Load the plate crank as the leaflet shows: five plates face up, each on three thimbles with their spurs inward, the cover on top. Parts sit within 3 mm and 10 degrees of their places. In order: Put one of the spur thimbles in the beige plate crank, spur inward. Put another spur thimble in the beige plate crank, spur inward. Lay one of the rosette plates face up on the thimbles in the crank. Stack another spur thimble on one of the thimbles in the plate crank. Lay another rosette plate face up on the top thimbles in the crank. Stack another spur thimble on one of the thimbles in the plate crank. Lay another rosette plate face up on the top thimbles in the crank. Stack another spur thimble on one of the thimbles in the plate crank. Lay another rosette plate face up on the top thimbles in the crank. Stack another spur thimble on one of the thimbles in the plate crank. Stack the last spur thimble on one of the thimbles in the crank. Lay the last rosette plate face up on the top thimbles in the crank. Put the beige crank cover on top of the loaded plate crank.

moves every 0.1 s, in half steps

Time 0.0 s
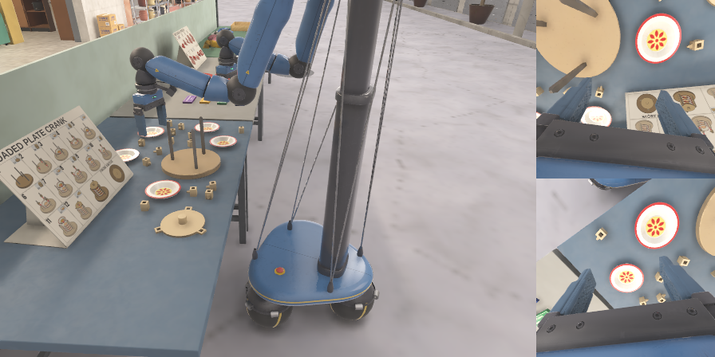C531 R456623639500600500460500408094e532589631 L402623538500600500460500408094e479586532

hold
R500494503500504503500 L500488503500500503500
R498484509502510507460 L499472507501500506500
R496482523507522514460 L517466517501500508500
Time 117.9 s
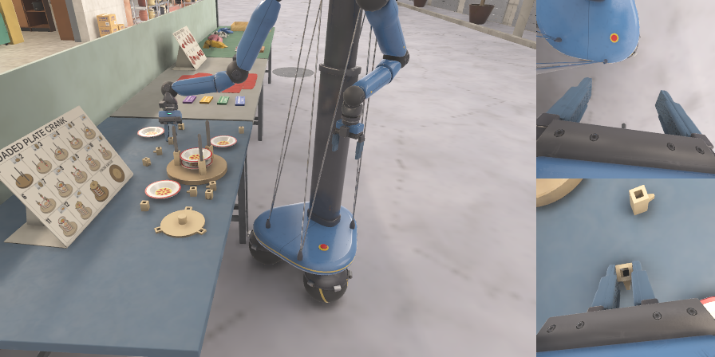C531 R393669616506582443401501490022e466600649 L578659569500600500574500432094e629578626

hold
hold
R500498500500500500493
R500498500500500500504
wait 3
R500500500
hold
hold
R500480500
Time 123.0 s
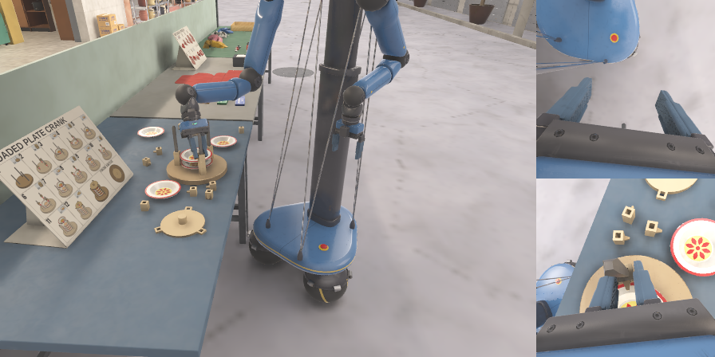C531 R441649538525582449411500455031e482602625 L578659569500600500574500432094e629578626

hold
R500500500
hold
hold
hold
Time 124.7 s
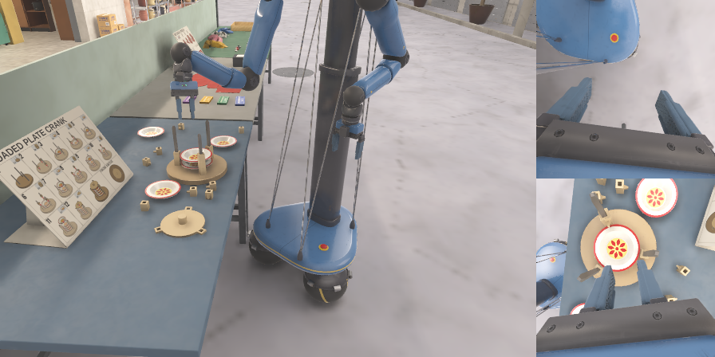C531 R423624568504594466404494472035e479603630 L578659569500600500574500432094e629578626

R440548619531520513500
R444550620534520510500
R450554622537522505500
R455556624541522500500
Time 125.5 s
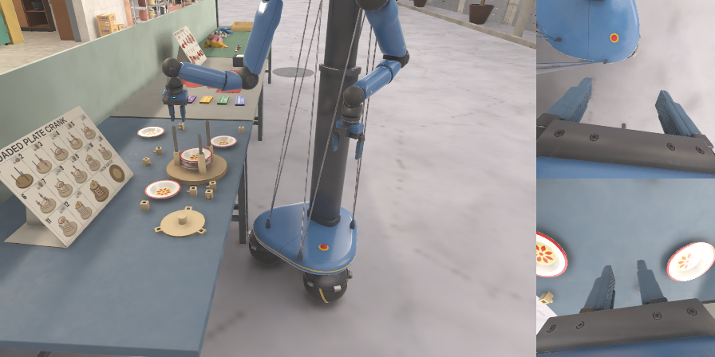C531 R403645621498598521400498500035e477603638 L578659569500600500574500432094e629578626

R474536634548518493500
R475534633546518491500
R476538623542516493500
R479540607538514495500
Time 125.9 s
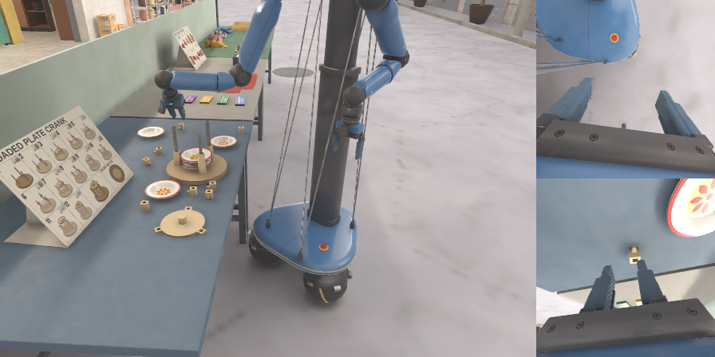C531 R397653649508585551401501514035e469601639 L578659569500600500574500432094e629578626

R487540572527508496500
R494536539514504499500
R499522517
hold
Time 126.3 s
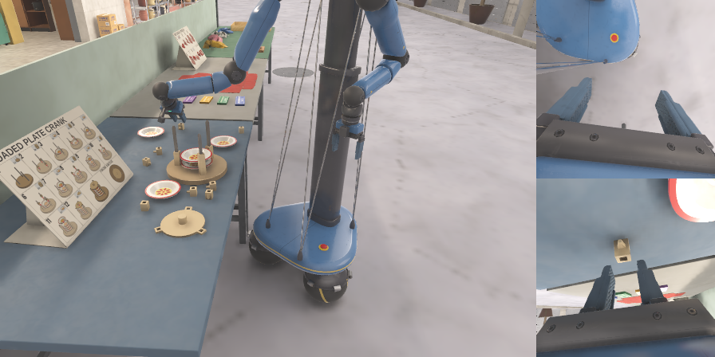C531 R395660659513578561402501519035e464598640 L578659569500600500574500432094e629578626

hold
hold
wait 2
R500500500502500501500
R498502499
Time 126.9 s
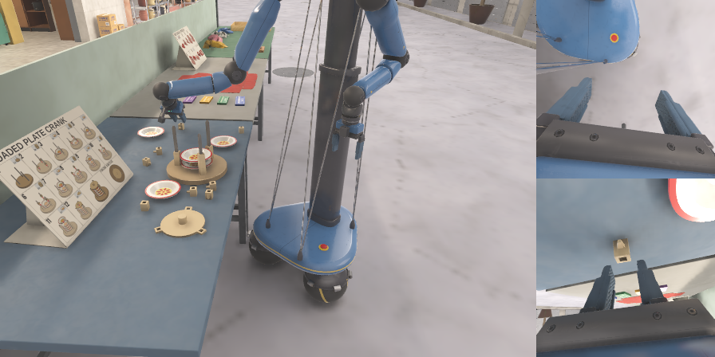C531 R395661660512578562402500519035e465599640 L578659569500600500574500432094e629578626

hold
hold
hold
R503512500498502499500
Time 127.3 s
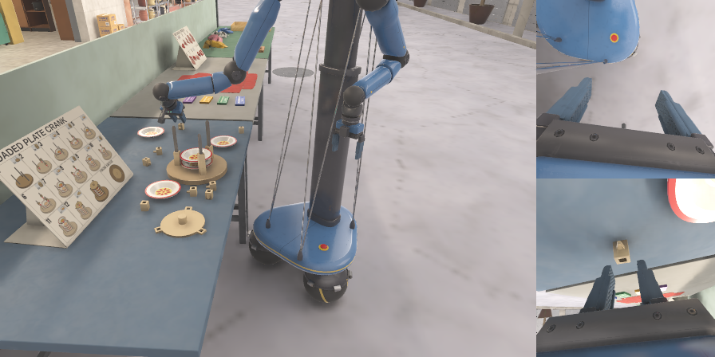C531 R395661659512578562402500519035e464598640 L578659569500600500574500432094e629578626

R504524501
R502528501500502500500
R500528500
R500520500
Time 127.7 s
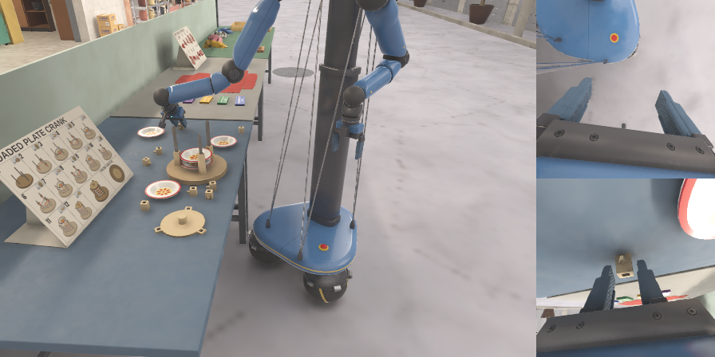C531 R396667660513578562402501520035e462597639 L578659569500600500574500432094e629578626

R500512500
hold
hold
R500500500500500500481
hold
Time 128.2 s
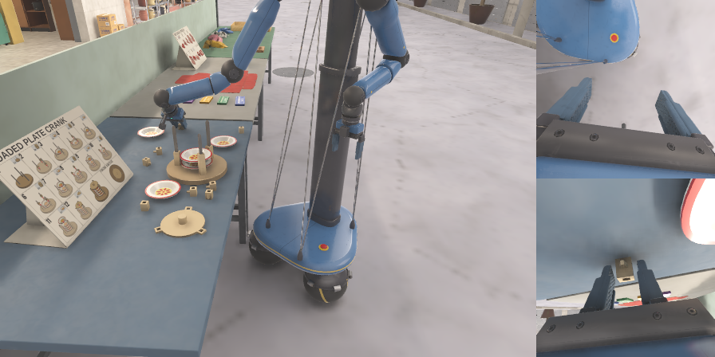C531 R395668660513578562402500520035e462597639 L578659569500600500574500432094e629578626

hold
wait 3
R501500498500500500493
R500500500500500500504
hold
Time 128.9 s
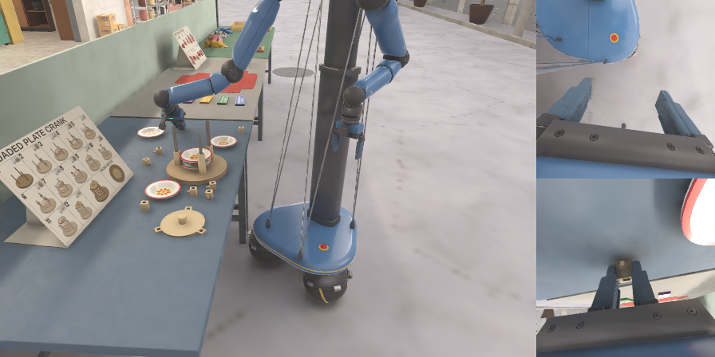C531 R395668659513578562402500520021e462597639 L578659569500600500574500432094e629578626

hold
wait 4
R500482500
R501460498
R502434488497494500500
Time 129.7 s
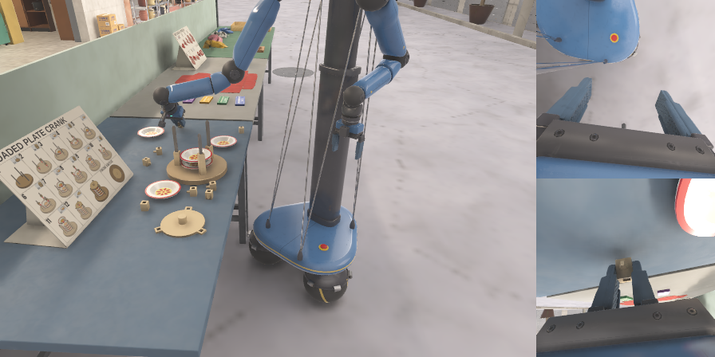C531 R395664659513578561402500520022e463598640 L578659569500600500574500432094e629578626

R502416473493486499500
R502414442488470498500
R505422413484454500500
R506430396483446502500
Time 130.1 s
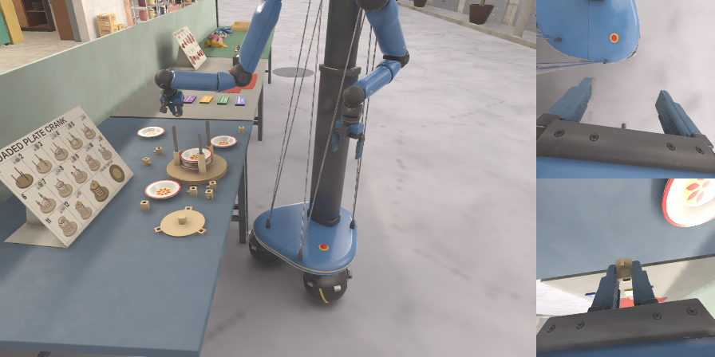C531 R396647647500583556400501498022e472602639 L578659569500600500574500432094e629578626

R507434389484444500500
R510438388486444501500
R512438388489444504500
R515438388493446505500
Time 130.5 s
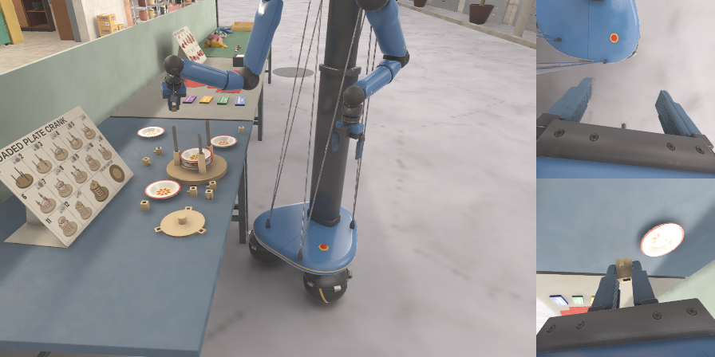C531 R398632623477588542410497457022e479603635 L578659569500600500574500432094e629578626

R519440386496448505500
R521440384498448506500
R521444384499448507500
R523450384501446508500
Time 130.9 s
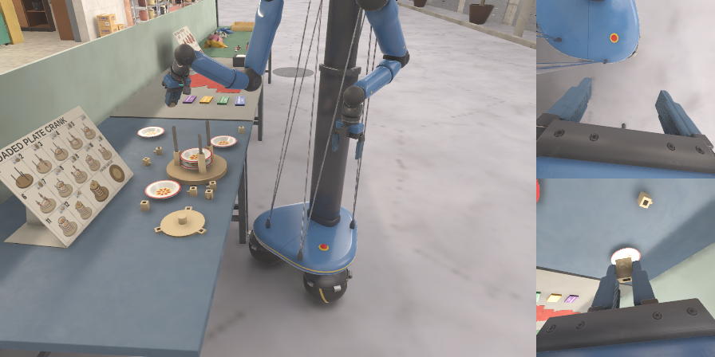C531 R402621602461587530430493429022e481603629 L578659569500600500574500432094e629578626

R526456381505446509500
R528468378509446510500
R531482378512444510500
R532498383512448510500
